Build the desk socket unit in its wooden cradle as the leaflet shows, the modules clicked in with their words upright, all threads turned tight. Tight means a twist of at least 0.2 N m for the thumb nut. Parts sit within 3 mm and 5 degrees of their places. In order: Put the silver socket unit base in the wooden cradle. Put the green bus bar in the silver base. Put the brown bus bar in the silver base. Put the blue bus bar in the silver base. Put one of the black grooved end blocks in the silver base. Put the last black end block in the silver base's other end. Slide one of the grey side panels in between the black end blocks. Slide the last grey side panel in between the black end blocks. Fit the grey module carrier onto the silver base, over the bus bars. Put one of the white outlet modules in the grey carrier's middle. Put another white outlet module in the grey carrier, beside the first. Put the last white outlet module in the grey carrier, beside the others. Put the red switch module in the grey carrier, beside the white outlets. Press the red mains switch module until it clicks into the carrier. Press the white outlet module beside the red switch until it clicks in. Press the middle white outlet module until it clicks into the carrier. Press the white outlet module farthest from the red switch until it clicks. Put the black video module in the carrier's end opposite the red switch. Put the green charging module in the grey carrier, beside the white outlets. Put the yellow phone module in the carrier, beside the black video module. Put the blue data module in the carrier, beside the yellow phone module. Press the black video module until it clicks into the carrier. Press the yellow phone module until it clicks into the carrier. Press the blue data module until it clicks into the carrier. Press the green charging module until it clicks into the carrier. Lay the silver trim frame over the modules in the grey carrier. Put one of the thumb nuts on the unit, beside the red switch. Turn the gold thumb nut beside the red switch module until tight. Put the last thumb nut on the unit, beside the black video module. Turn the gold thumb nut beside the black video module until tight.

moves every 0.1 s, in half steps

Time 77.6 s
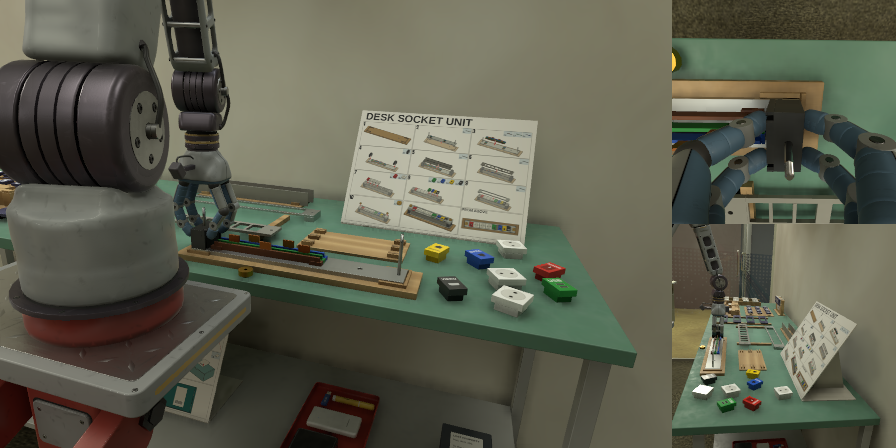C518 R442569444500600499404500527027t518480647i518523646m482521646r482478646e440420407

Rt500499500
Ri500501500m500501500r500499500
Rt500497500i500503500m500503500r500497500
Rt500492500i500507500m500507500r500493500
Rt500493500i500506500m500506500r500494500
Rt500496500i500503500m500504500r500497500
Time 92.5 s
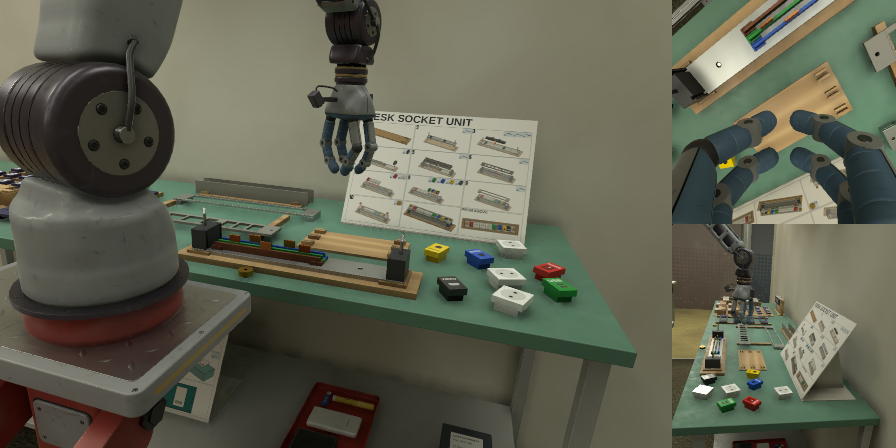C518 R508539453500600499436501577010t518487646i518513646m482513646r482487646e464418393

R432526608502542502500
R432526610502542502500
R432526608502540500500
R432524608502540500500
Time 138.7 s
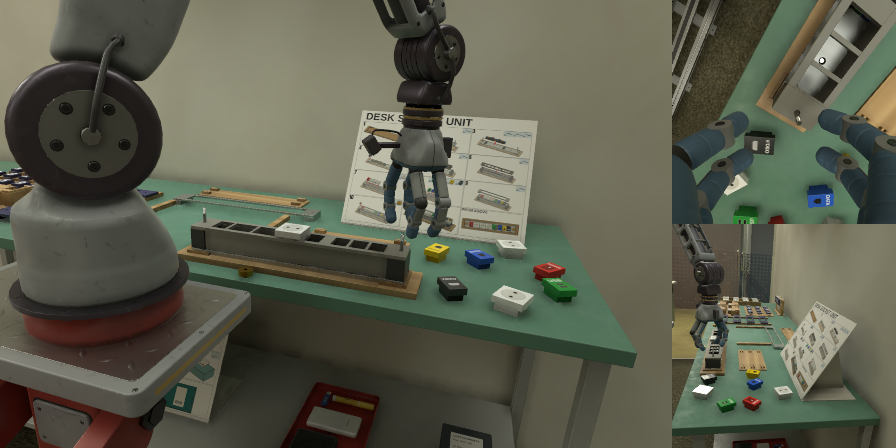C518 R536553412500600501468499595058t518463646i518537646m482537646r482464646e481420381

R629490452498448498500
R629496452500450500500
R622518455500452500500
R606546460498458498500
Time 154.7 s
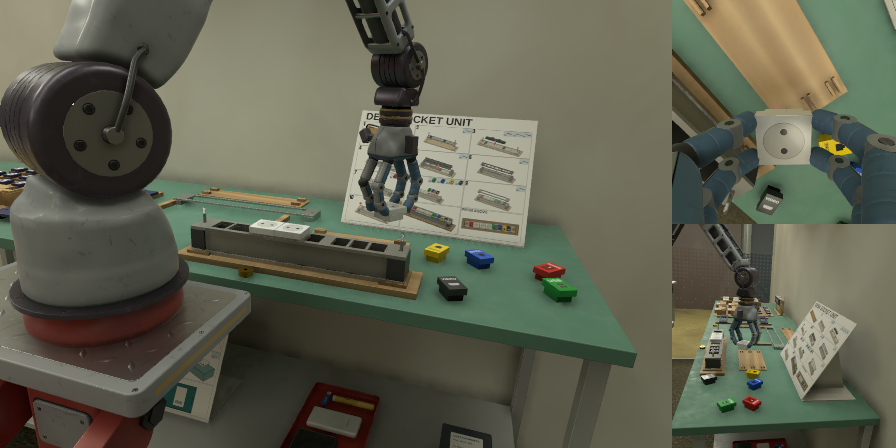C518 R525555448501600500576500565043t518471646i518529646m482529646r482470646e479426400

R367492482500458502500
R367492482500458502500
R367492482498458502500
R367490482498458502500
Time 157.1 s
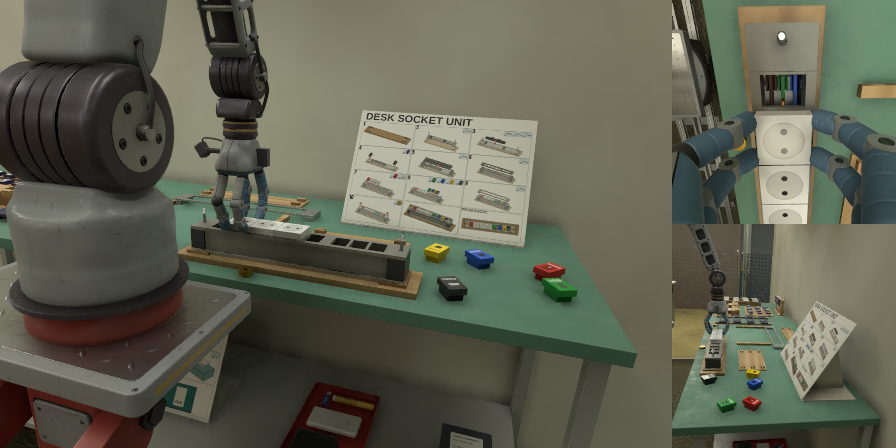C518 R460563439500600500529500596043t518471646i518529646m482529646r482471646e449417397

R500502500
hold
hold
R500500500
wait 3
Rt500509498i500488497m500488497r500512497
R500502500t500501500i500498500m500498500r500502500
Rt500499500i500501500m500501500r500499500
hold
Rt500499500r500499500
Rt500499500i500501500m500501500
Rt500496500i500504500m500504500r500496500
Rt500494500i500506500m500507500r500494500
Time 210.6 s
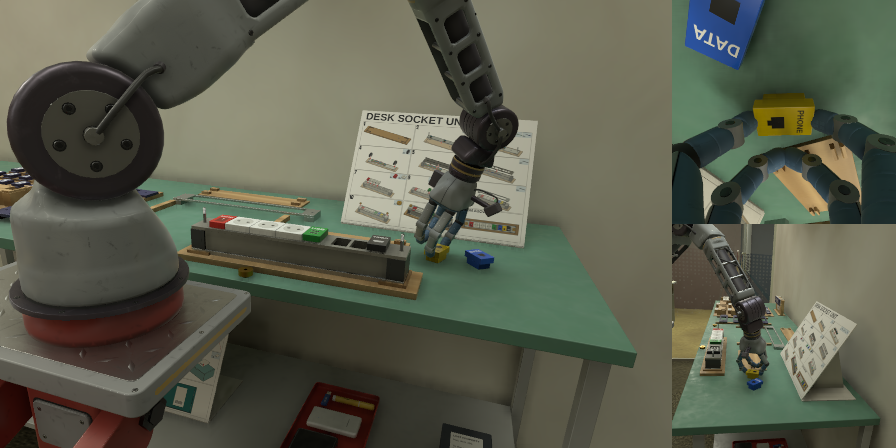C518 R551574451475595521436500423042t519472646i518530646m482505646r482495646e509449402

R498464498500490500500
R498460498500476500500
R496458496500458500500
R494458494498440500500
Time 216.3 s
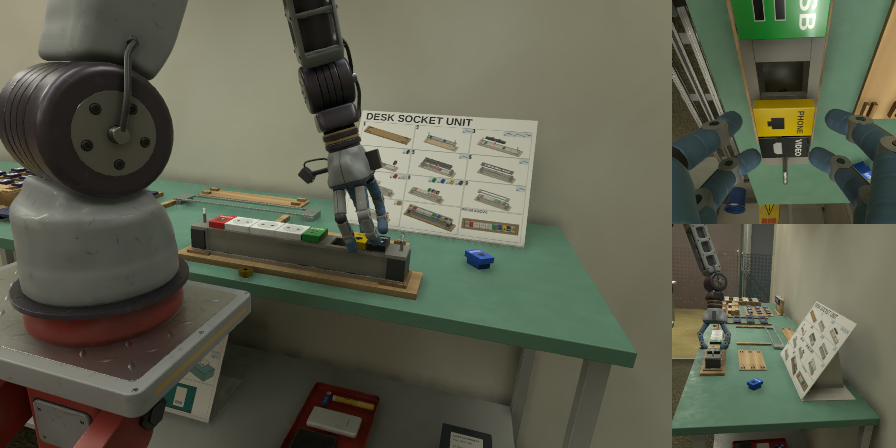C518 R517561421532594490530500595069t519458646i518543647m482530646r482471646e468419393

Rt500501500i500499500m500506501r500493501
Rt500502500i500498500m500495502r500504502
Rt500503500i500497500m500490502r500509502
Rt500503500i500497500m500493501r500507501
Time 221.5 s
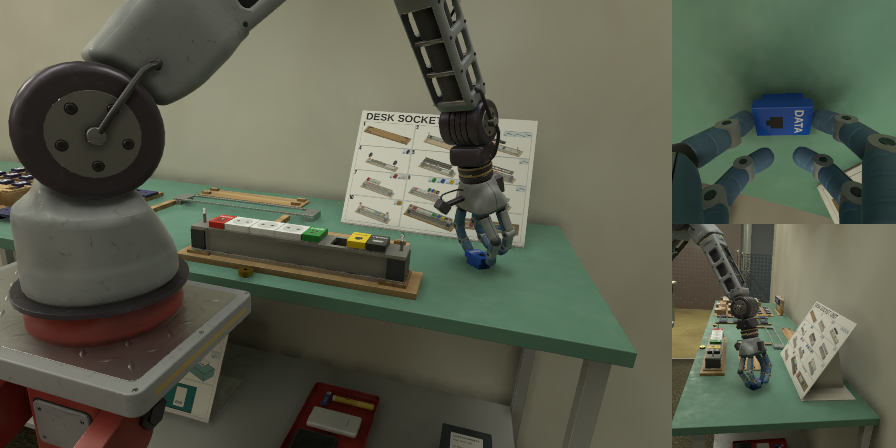C518 R577574444530595512464500593047t519468647i518531647m482515646r482483646e505445402

Rm500495500r500504500
Rm500495500r500504500
Rm500495500r500504500
Rm500495500r500504500
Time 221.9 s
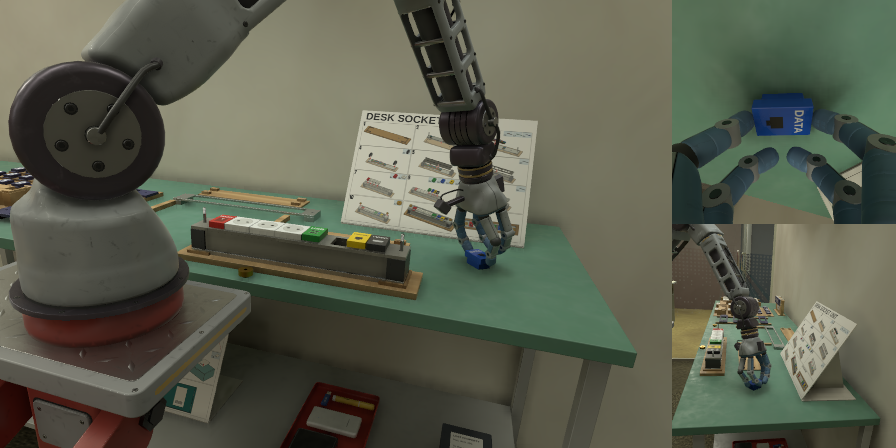C518 R577574444530595512464500593047t519468647i518531647m482509647r482488646e505445402

Rm500495500r500504500
Rm500496500r500505500
Rr500505500
Rr500505500
Rt500503499i500496499m500496498r500503498
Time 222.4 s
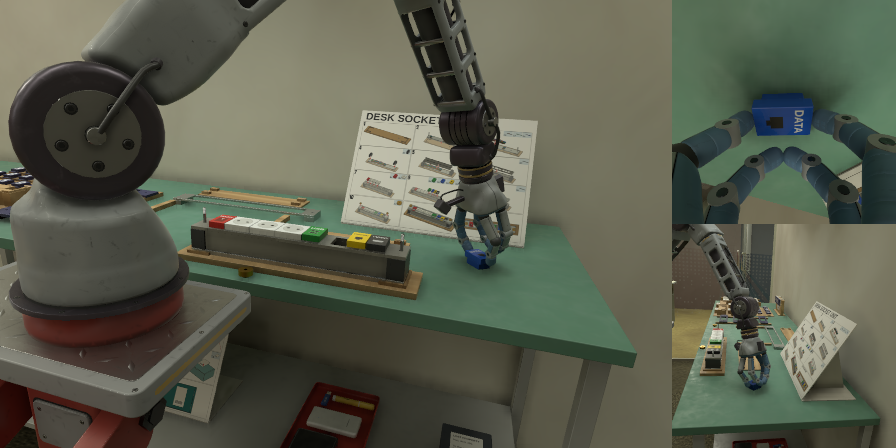C518 R577574444530595512464500593047t519468647i518531647m482506647r482492647e505445402

Rt500510498i500485497m500486493r500512494
Rt500517496i500475493m500477487r500521488
Rt500520495i500472491m500474485r500524486
Rt500520494r500525486
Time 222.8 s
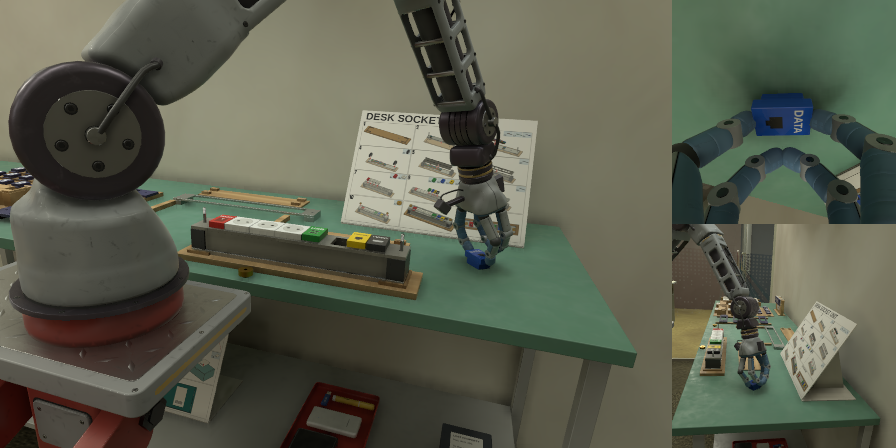C518 R577574444530595512464500593043t519470647i518529646m482504646r482493646e505445402

R500492500m500475485
R500478500500502500500
R496460498500504500500
R490442499500510500500
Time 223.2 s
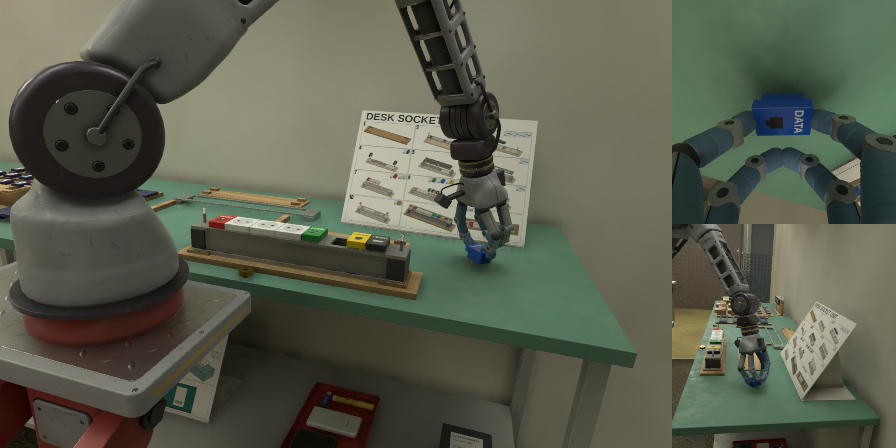C518 R577570444530595511465500594042t519471646i518529646m482503646r482493646e504442401

R474430494500518500500
R447426487500526500500
R419434479500532500500
R396456472500534500500
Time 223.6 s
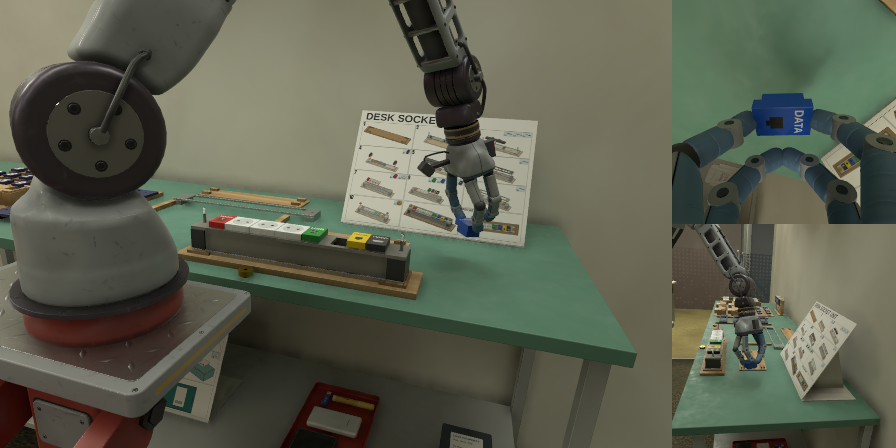C518 R567556441532595506481500598042t519471646i518529646m482503646r482493646e492432397

R386476468498534500500
R380488467498534500500
R380490467500534500500
R380490465500536502500
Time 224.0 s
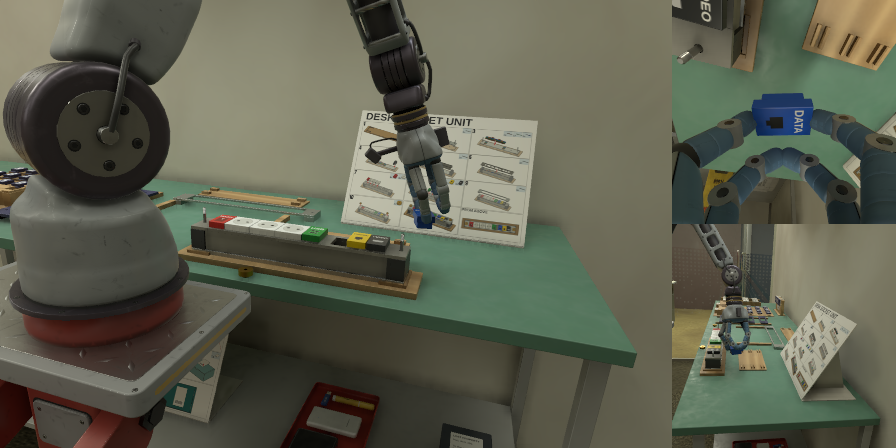C518 R543552434533594498505500600042t519471646i518529646m482503646r482493646e477422393

R382492465500534502500
R384494467500532502500
R392498470500526502500
R408504475500518502500
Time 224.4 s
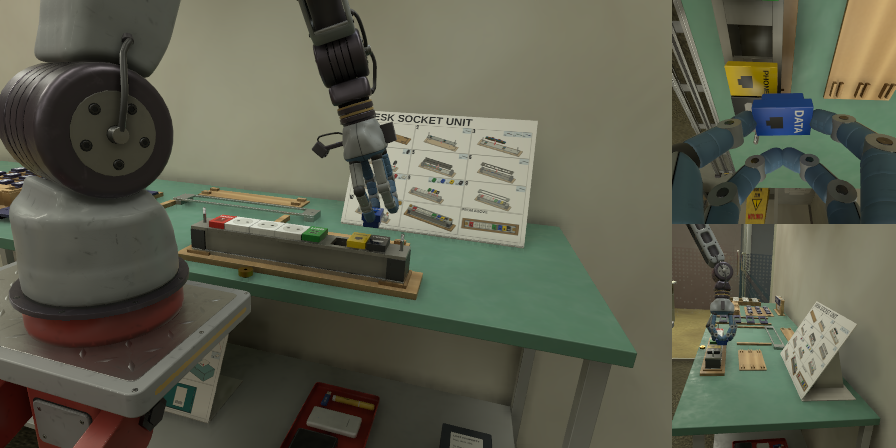C518 R523551427532594492524500597042t519471646i518529646m482503646r482493646e464416389

R429512480500510502500
R453520487
R476522493
R490514497
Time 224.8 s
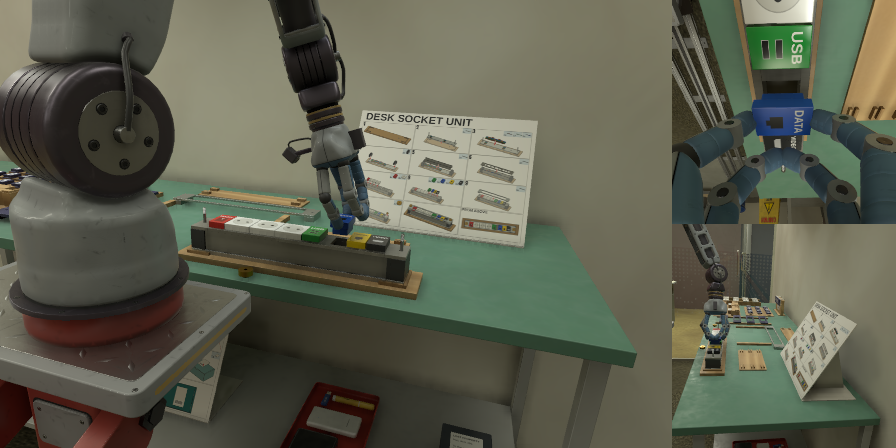C518 R509554423531595490530500595042t519471646i518529646m482503646r482493646e460415389

hold
R500500500
hold
hold
R500506500
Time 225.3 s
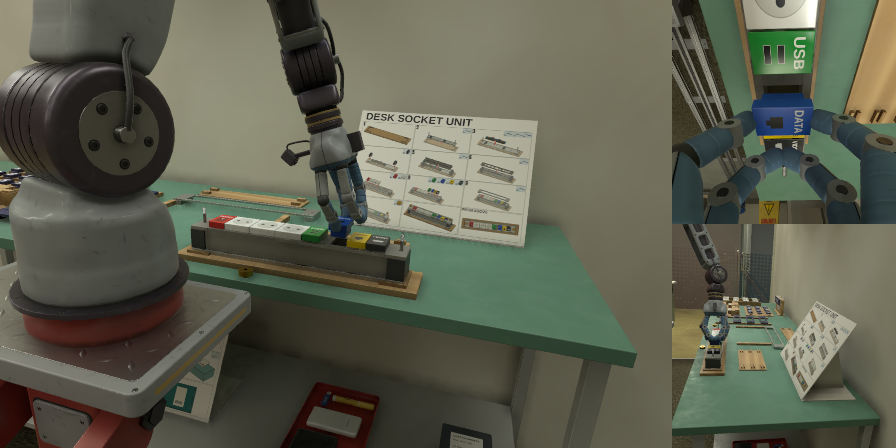C518 R509555423531595490530500595042t519471646i518529646m482503646r482493646e461416389

R500514502
R500520502
R500520502
R500520500
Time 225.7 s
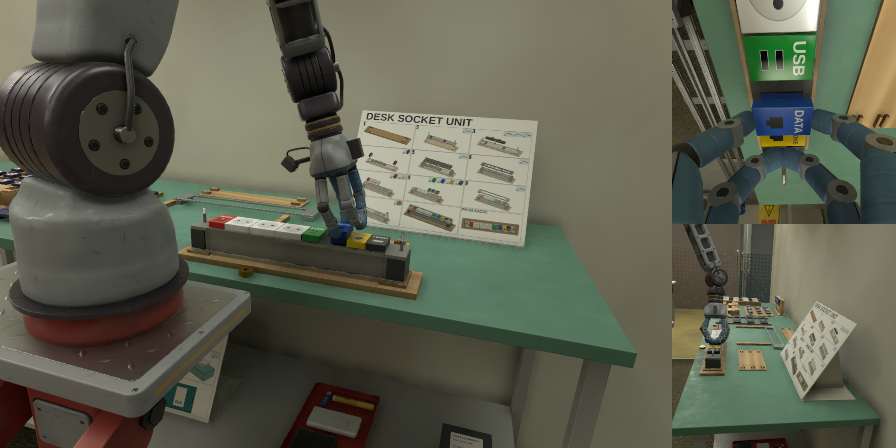C518 R509558424531595490530500595042t519471646i518529646m482503646r482493646e463417392

R500518500
R500516500
R500512500
hold
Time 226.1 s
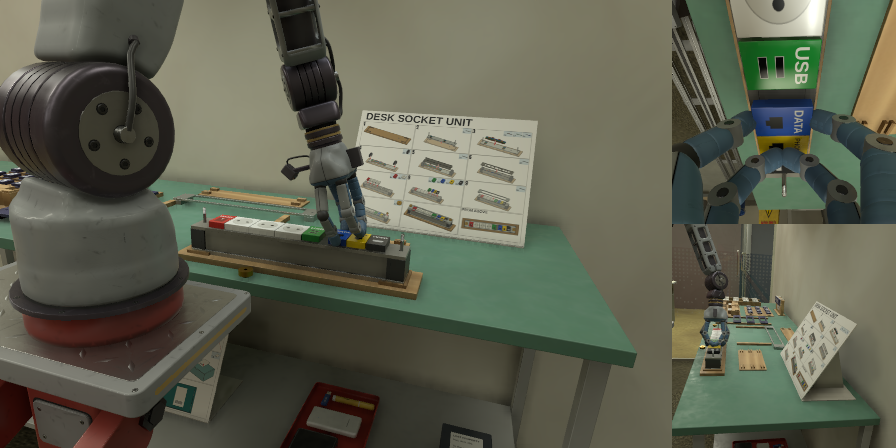C518 R509561424531595490530500595042t519470646i518528646m482503646r482493646e464418394

hold
hold
R500500500
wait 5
Rm500476485r500524486
Rm500477485r500523486
Rt500516496i500478494m500481489r500519490
Rt500506499i500491499m500494497r500506497
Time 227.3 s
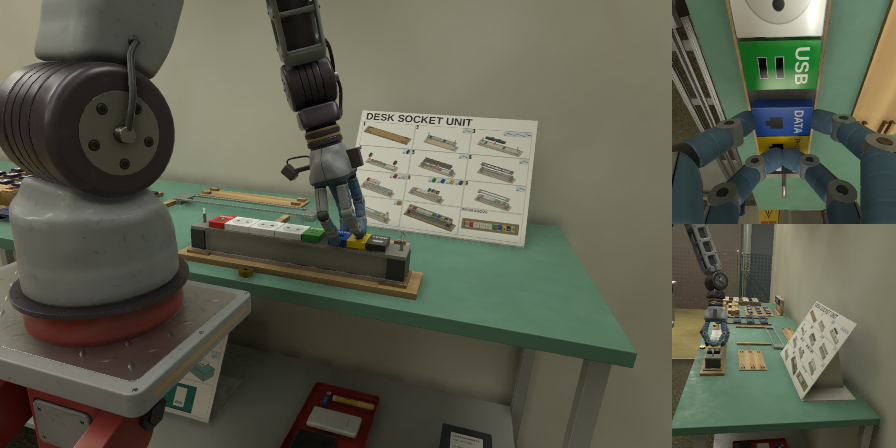C518 R509561424531595490530500595042t519470646i518528646m482503646r482493646e464418394

R500502500t500499500i500500501m500503500r500497500
Ri500501500m500504500r500496500
Rt500499500m500504500r500496500
Ri500500499
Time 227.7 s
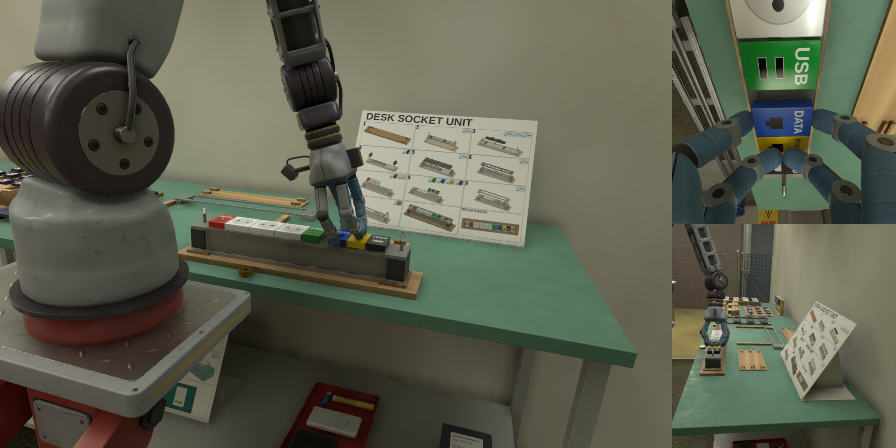C518 R509561424531595490530500595047t519468647i518531647m482507645r482490645e464418394

Rt500498500i500502500m500504501r500496501
Rt500494500i500506500m500509501r500491501
Rt500490500i500510500m500518501r500482501
Rt500491500i500509500m500525501r500475501
Rt500495500i500505500m500528500r500472500
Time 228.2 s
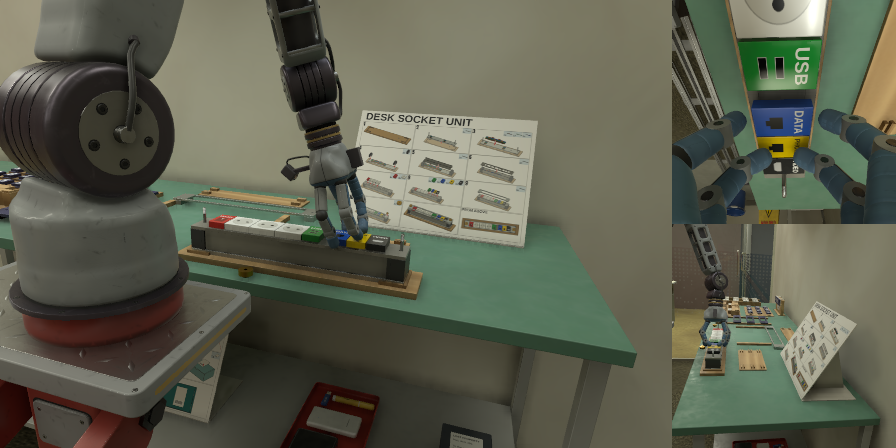C518 R509561424531595490530500595063t519459647i518539647m482519646r482477646e464418394

Rt500499500i500501500m500527499r500474499
Rt500502500i500499500m500514500r500491500
Rt500503500i500498500m500501501r500503501
Rt500503500i500497500m500493501r500509501
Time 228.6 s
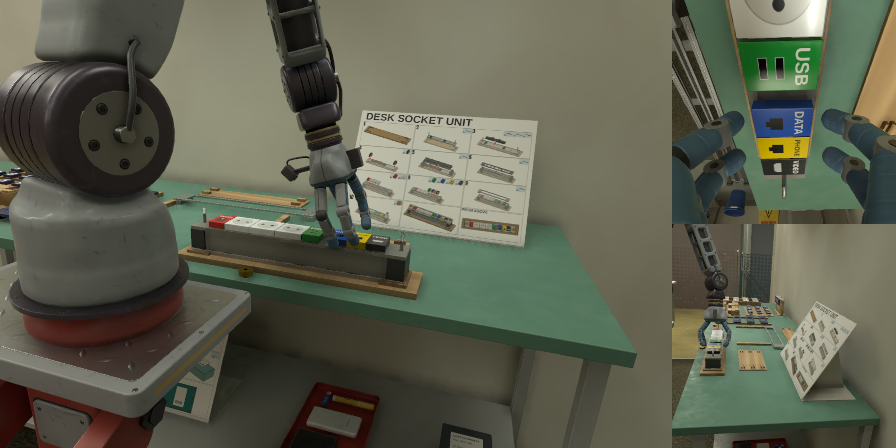C518 R509562424531595490530500595064t519460647i518540647m482542646r482458646e465418394

Rt500503500i500497500
R500498500t500503500i500497500
R500492500t500503500i500497500
R500486500t500503500
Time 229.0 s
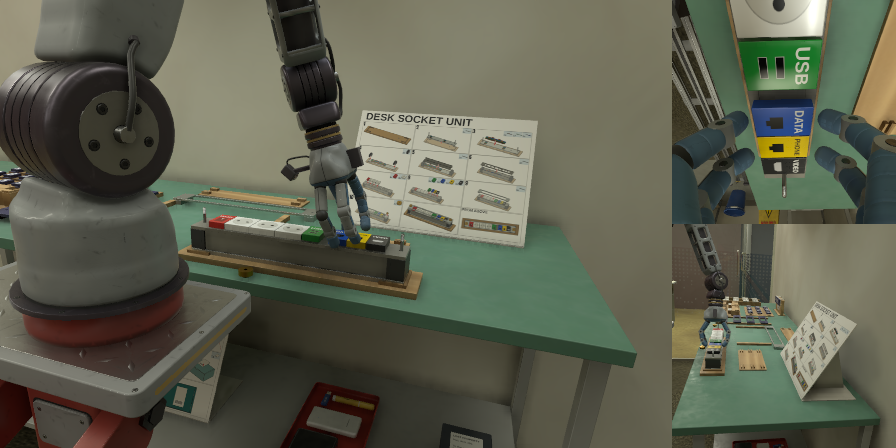C518 R509561423531595490530500595057t519463647i518536647m482536647r482465647e464418394

R500484500
R500484500
R500488500
hold
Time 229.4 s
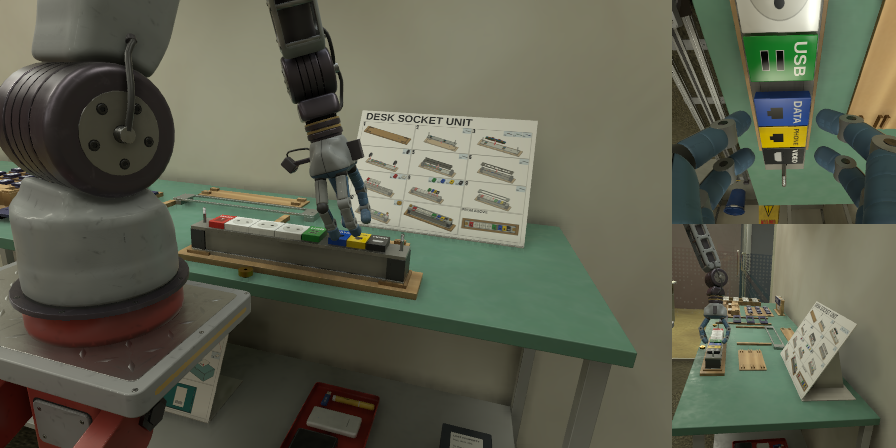C518 R509558423531595490530500595054t519465647i518535647m482535647r482465647e462417391

hold
R504494500500504500500t500502500i500498500m500498500r500501500
R508488500500512502500t500505500i500495500m500495500r500505500
R512486497502532506500t500508500i500492500m500492500r500508500
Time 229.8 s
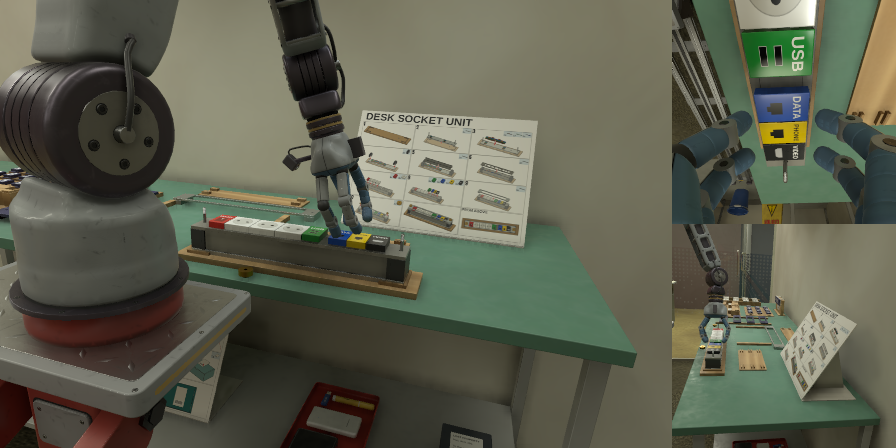C518 R510557423530595489533500594051t519467647i518534647m482534647r482466647e462417391

R516490497505550510500t500510500i500489500m500489500r500511500
R518494495507566512500t500511500i500488500m500488500r500512500
R518496495511576513500t500512500i500488500m500488500r500512500
R518498495513582511500t500512500i500488500m500488500r500512500
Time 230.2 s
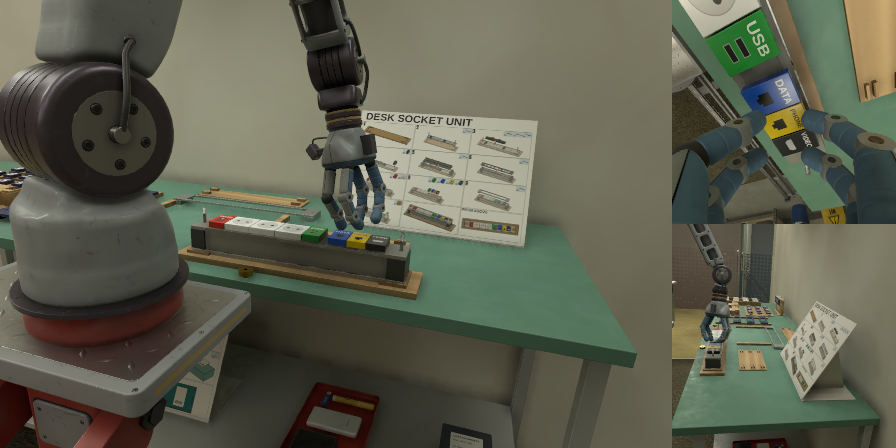C518 R513555422516597484569500572025t519480647i518521647m482521647r482479647e466418391

R520498495515582509500t500503500i500495500m500494500r500506500
R520500495514582507500t500506498i500491497m500491497r500509497
R518500493516582505500t500502500i500498500m500498500r500502500
R516500493516580503500t500504500i500496500m500496500r500504500
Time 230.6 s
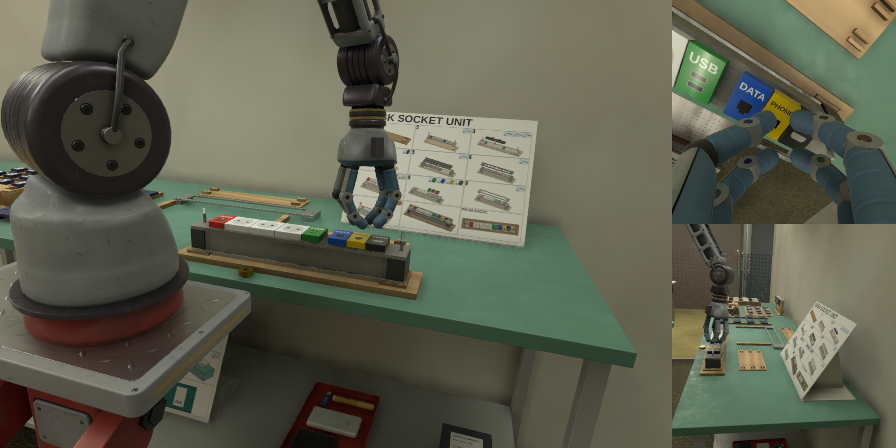C518 R516555422503599489598500522009t519488646i518512646m482512645r482488645e472419389

R516500491516578501500t500505498i500492497m500492497r500508497
R518502493514566499500t500501500i500499500m500500501r500500501
R516504493512552497500t500502499i500497499m500498499r500502499
R516508493508530498500t500507497i500490496m500491496r500509496
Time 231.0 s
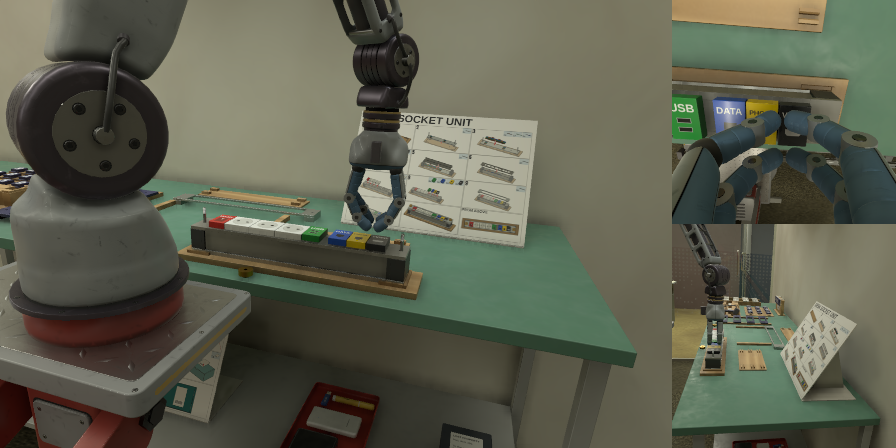C518 R519555421499600497598500479002t519490646i518508645m482509645r482491645e474418386

R516512493t499500500i500499500m500499500r500501500
R510510497500502500500t500505498i500492497m500491497r500509497
Rt500497502i500505502m500504502r500496502
R500500500
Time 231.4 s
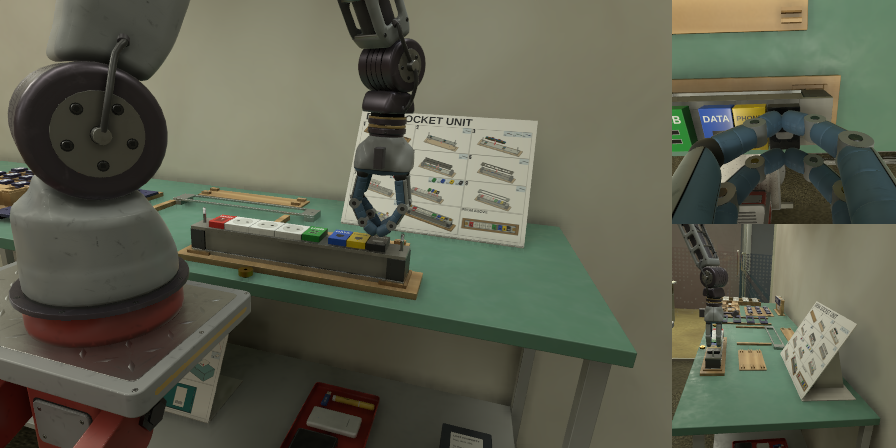C518 R521557420500600500595500469000t518492645i518506645m482506645r482493645e476419386

hold
Rr500498501
R500504500
R500510500
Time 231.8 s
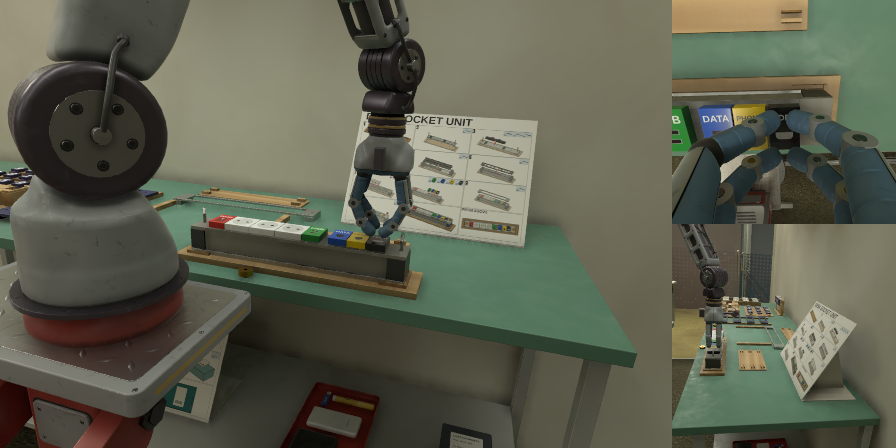C518 R521557420500600500595500470004t518490647i518510646m482510646r482490646e476419386

R500518500
R500524500
R500528500
R500528500
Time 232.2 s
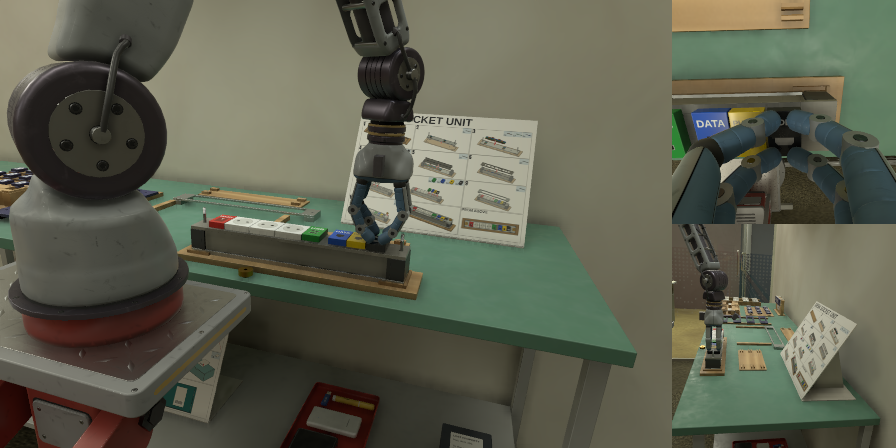C518 R521560420500600500595500470004t518490646i518510646m482510646r482489646e478420388

R500532500i500500501
R500532500t500501500i500499500m500499500r500501500
R500526500t500507497i500490496m500490496r500511496
R500514500t500513494i500481491m500481491r500520491
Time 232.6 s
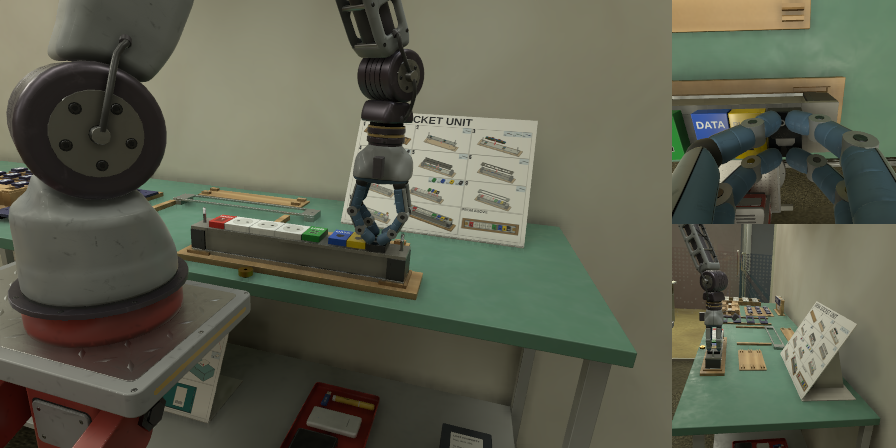C518 R521561420500600500595500470000t518492644i518507644m482507644r482493644e478421388

R500502498t500516492i500477488m500477488r500524488
R504490498t500514494m500481490r500519490
R494484502i500482490
R478484507t500495503i500506503m500505503r500495503
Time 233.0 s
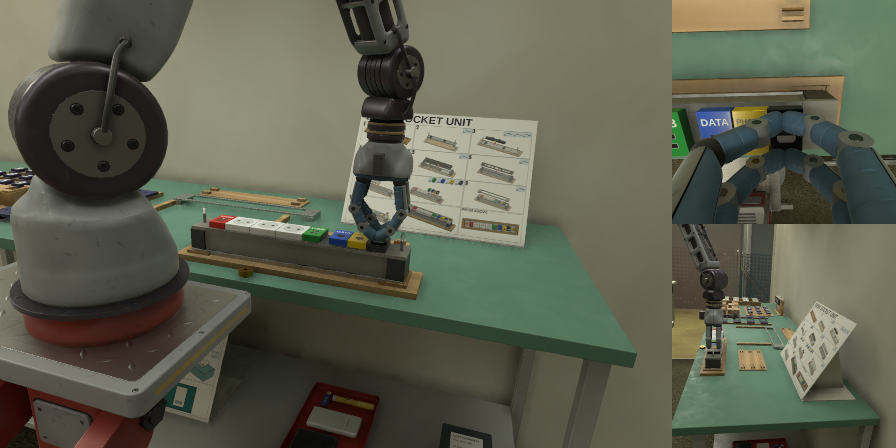C518 R520559420500600500595500470000t518494644i518505644m482505644r482495644e477420387

R465492512
R461500512
R469512510r500497501
R484520505
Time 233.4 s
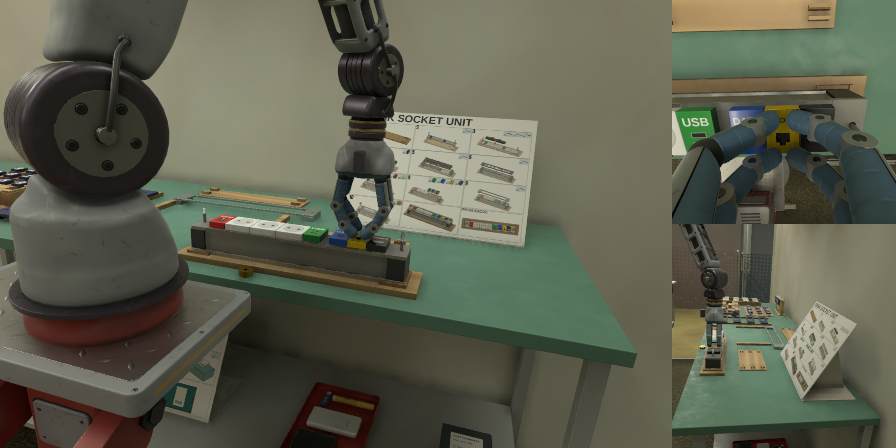C518 R513560422500600500595500470005t518489647i518510646m482510646r482490647e473419388

R496526502
R500528500
R500532500m500501501
R500532500
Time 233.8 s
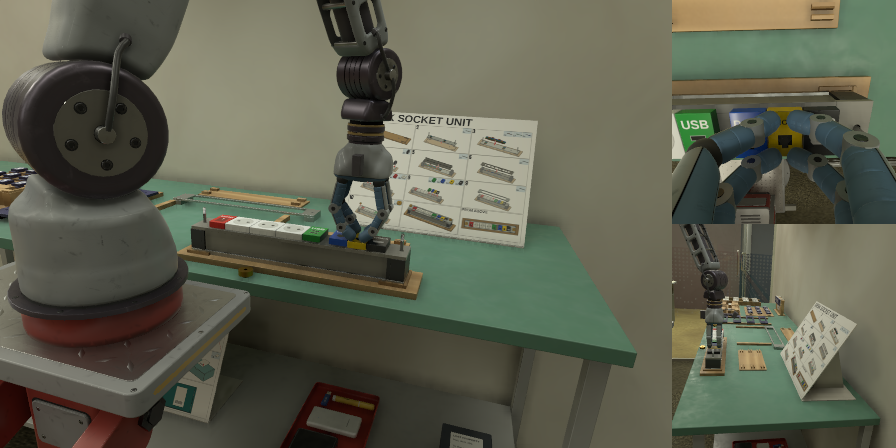C518 R513560422500600500595500470005t518490646i518511646m482510646r482490646e474419388

R500526500t500504499i500493498m500494498r500506498
R500514500t500511495i500484493m500484493r500516493
R500504500t500517492i500476487m500476487r500524487
R502492498i500481489r500520489
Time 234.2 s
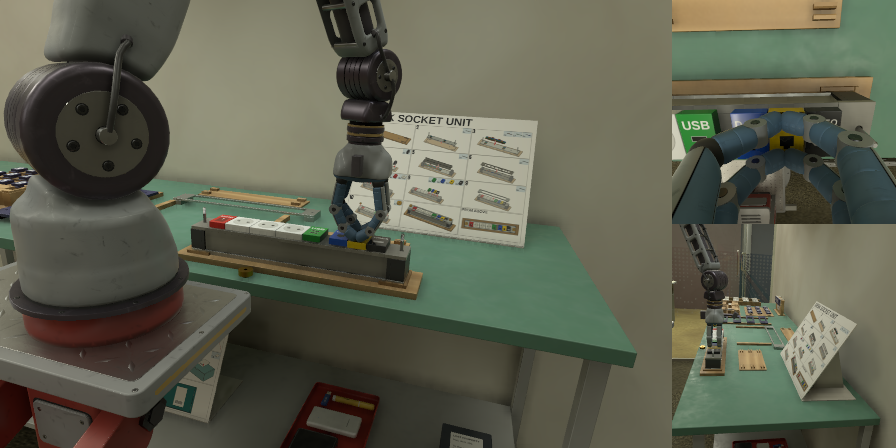C518 R513561422500600500595500470000t518494644i518504643m482505644r482495644e474419388

R494484502t500512495i500484492m500482491r500518491
R478484507t500496502i500506503m500505503r500495503
R465492512
R461502512r500495502
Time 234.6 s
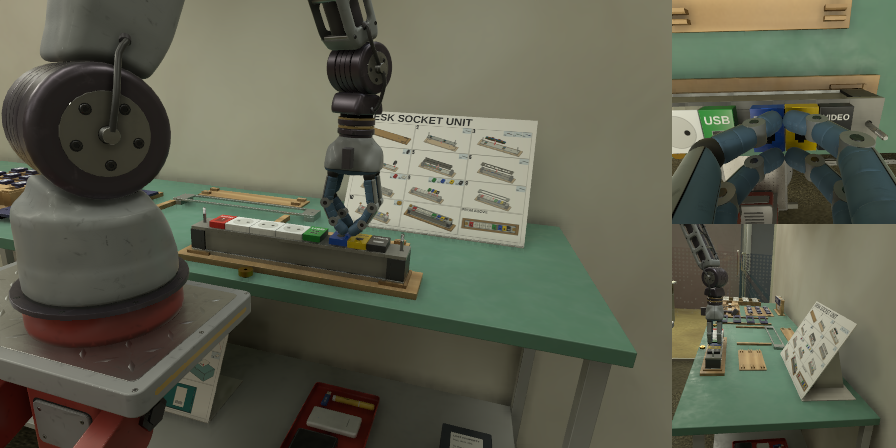C518 R509558423500600500595500470000t518491646i518507645m482508646r482492646e470418387

R471512510
R484520505
R496526502
R500528500
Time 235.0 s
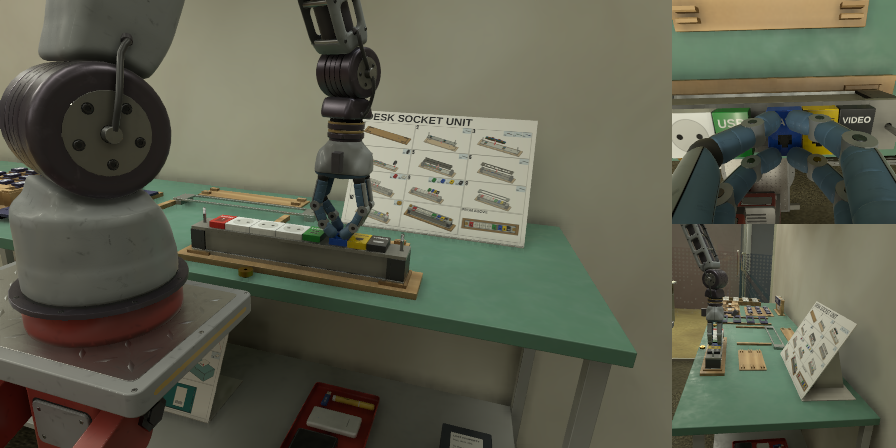C518 R506560425500600500595500470004t518490646i518510646m482510646r482490646e470418389

R500534500t500499501i500501501
Rt501500500i500499500m500499500r500501500
R500526500t500506498i500490496m500490496r500510496
R500514500t500513494i500481491m500481491r500519491
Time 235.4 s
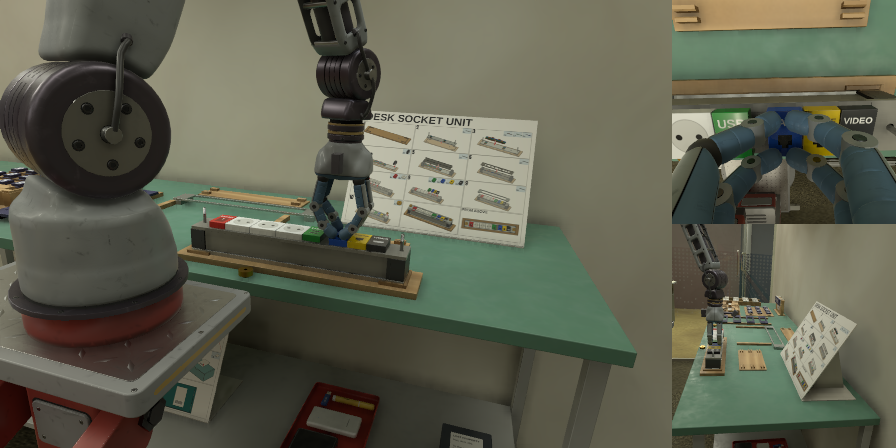C518 R505561425500600500595500470000t518492644i518506644m482506644r482493644e470418389

R500502500t500516492i500477488m500477488r500524488
R502490500t500514494r500520490
R490484505i500482490m500481490r500519490
R469484512t500496503i500506503m500505503r500495503
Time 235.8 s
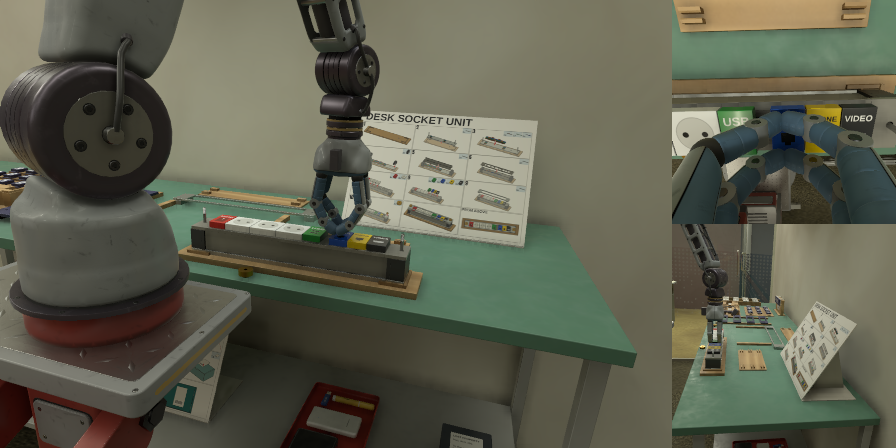C518 R505559425500600500595500470000t518494644i518504644m482505644r482495644e469418388

R451492517
R443500517m500505502
R455512513
R476522507
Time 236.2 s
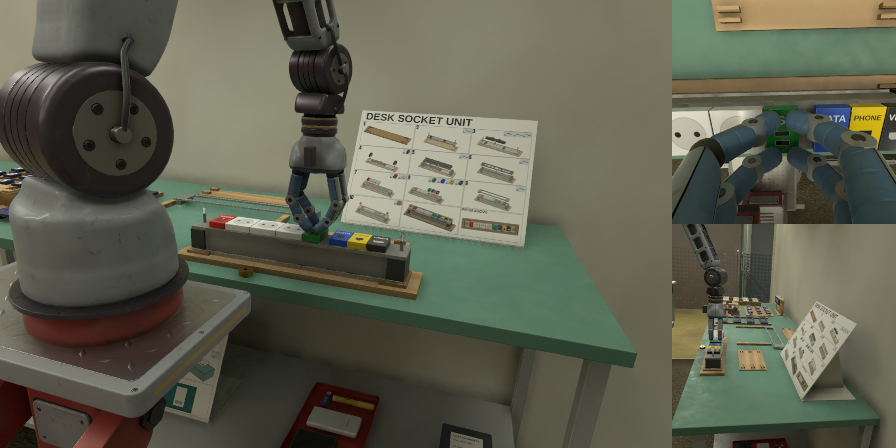C518 R494560428500600499595500470004t518490647i518510646m482510646r482490647e463416389

R494526502
R500528500
R500532500i500501501
R500532500m500500501r500498501
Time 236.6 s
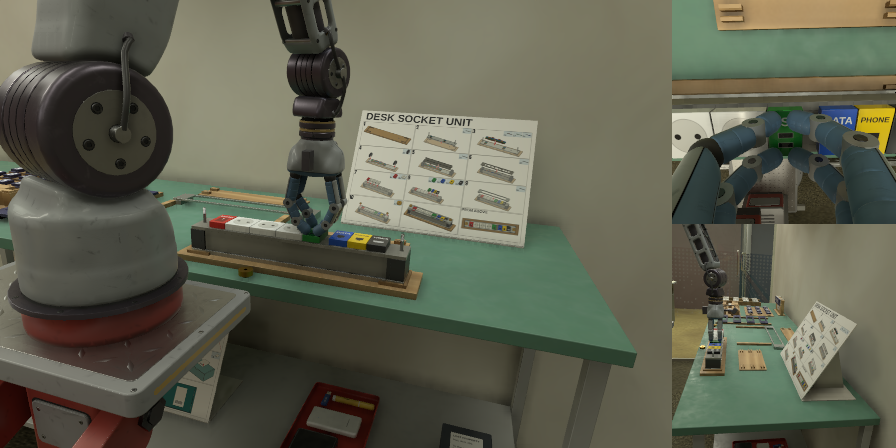C518 R494560428500600500595500470004t518491646i518510646m482511646r482491646e464417390

R502526500t501498501
R502516500t500503499i500495498m500495498r500505498
R500504500t500509496i500486494m500487494r500513494
R500494502t500515493i500478489m500479489r500522489
R502484500t500514493i500481490m500481490r500519490
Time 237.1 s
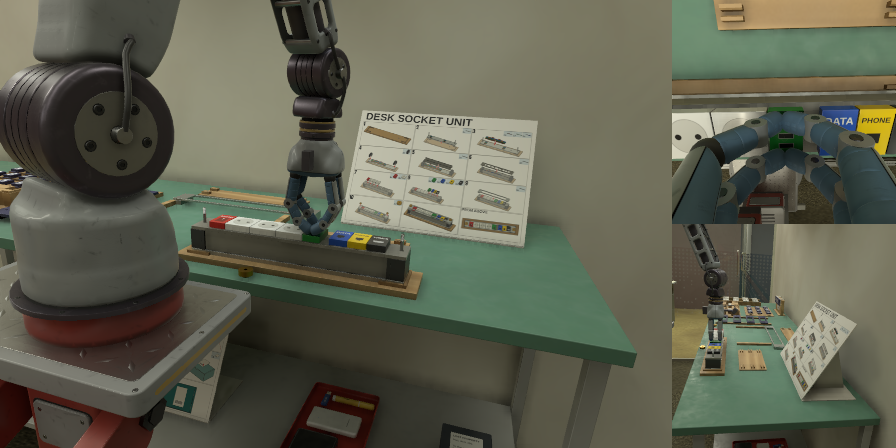C518 R494560428500600500595500470000t518494645i518505644m482506644r482495644e464417390

R502478500t500496502i500506503m500504503r500494503
R500484500i500506503r500494503
R500492500
hold
